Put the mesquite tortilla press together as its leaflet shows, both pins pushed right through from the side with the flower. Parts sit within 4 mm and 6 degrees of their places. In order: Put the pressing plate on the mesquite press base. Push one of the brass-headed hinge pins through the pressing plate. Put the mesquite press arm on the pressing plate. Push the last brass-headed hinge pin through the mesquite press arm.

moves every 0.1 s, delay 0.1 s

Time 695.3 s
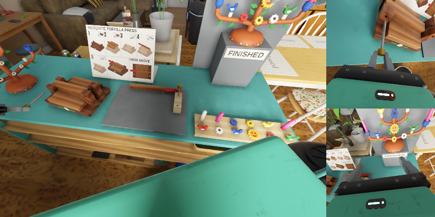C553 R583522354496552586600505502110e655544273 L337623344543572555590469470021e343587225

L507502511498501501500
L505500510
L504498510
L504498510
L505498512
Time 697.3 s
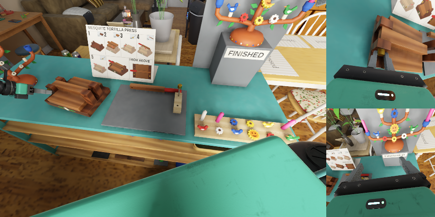C553 R583522354496552586600505502110e655544272 L347624372543574552590469470021e352590255

hold
hold
L501498499500500500510
L500498498500500500515
hold
L498498496
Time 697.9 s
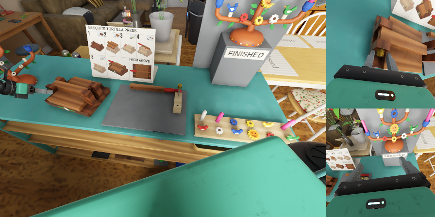C553 R583522354496552586600505502110e655544272 L347623372542574552590469470036e352590255

L495494486
L493487476
L494472475
L499458480501502500500
L514454490501506501500
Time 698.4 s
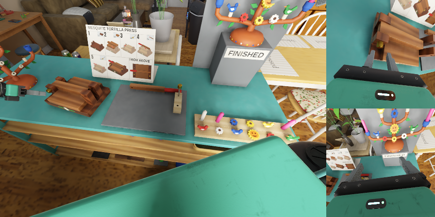C553 R583522354496552586600505502110e655544272 L345620365542574552590469470036e348588247

L529460499501509502520
L542473506502512502500
L550485509502515502500
L553493510502516503500
L553496511503515503500
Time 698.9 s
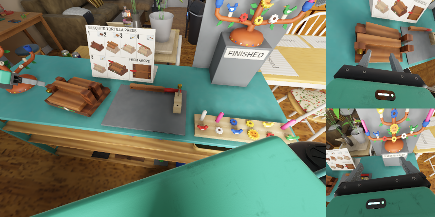C553 R583522354496552586600505502110e655544272 L359600364548574547585473456056e347583250

L553497511503515503500
L553497511502516503500
L554498511502516503500
L554499512503515503500
L553500511503515503500
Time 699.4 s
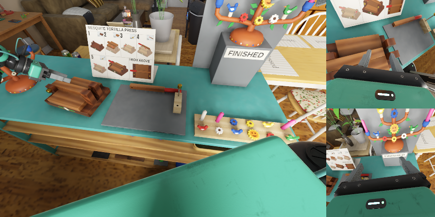C553 R583522354496552586600505502110e655544272 L391599371556575534568481429056e354585263

L552501511503515502500
L551502511502515502500
L551503510502516503500
L551504510503516503500
L552506511503515503500
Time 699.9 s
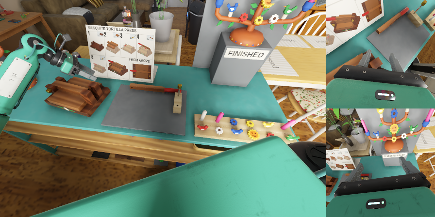C553 R583522354496552586600505502110e655544272 L419600377560577520545487412056e366586280

L551509511503515503500
L550509510503515503500
L549511510503514503500
L549514510503514503500
L548515510502514502500
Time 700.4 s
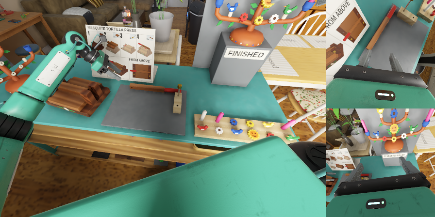C553 R583522354496552586600505502110e655544272 L447605383560580506518494402056e383585295

L548515510502514502500
L547515510503514503500
L545513510503514503500
L536510507502511502500
L524508504502507502500
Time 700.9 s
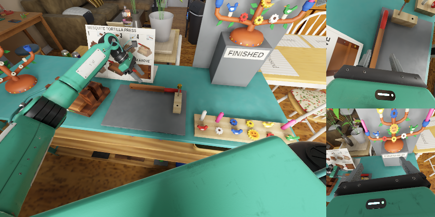C553 R583522353496552586600505502110e655544272 L474614389556583494491498400056e406582308

L511504502
L503500500501501500500
hold
hold
hold
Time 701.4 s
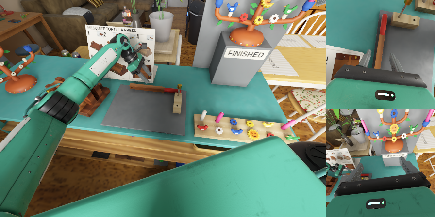C553 R582522353496552586600505502110e655544272 L481616391554584491484500401056e413581311

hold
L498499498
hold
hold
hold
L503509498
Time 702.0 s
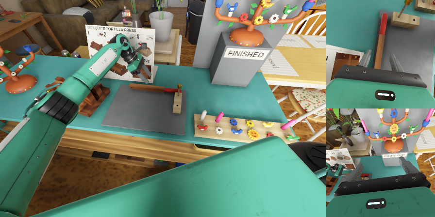C553 R582522353496552586600505502110e655544272 L480617391554584491484500401056e413581311

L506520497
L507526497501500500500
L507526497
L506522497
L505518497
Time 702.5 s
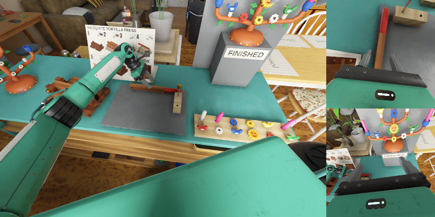C553 R582522353496552586600505502110e655544272 L483627390554584492484501401056e415586310

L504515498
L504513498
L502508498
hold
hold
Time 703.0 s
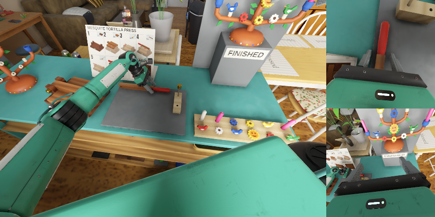C553 R582523353496552586600505502110e655544272 L486635390554584492484501401056e417590309

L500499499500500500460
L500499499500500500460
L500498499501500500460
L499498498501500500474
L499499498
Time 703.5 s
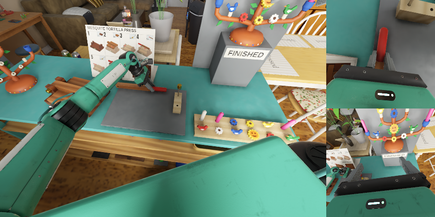C553 R582523353496552586600505502110e655544272 L486635390554584492484501401025e417590309

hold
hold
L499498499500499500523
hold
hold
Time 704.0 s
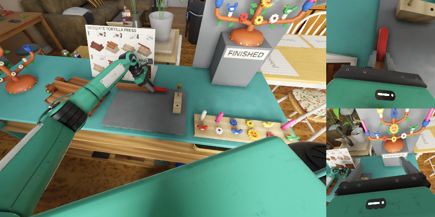C553 R582523353496552586600505502110e655544272 L486635390554584493485501401035e417590309

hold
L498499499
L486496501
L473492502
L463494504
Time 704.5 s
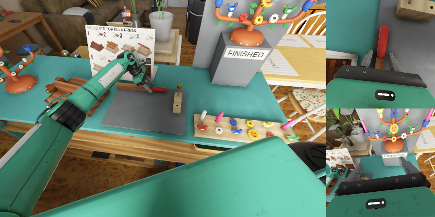C553 R582523353496552586600505502110e654544272 L482634390554584493485501401048e415589309

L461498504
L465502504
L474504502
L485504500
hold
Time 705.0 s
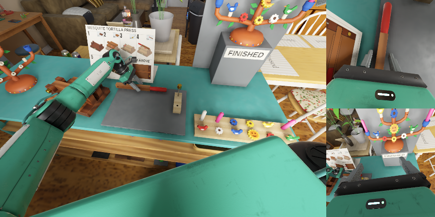C553 R583522353496552586600505502110e655544272 L465635393554584493485501401048e408588307

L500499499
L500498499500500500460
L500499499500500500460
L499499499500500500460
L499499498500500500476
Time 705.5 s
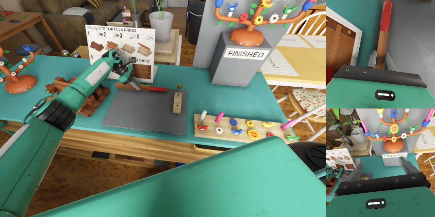C553 R583522353496552586600505502110e655544272 L464635393554584493485501401024e408587307

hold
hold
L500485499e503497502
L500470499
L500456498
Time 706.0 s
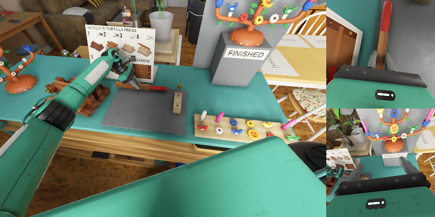C553 R582523353496552586600505502110e655544272 L465631393554584493485501401024e408587307

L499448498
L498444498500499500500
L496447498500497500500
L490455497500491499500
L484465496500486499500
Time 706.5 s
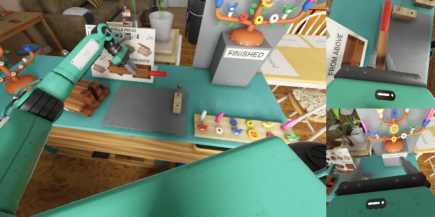C553 R582523353496552586600505502110e655544272 L463604393553584495489501401024e404576309

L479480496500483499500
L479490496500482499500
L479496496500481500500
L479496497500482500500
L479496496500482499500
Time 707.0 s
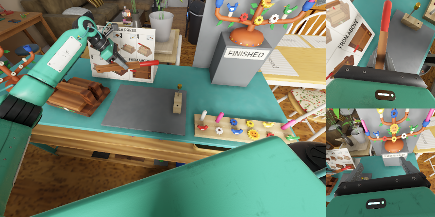C553 R583522353496552586600505502110e655544272 L453597392552584513523501403024e390576303

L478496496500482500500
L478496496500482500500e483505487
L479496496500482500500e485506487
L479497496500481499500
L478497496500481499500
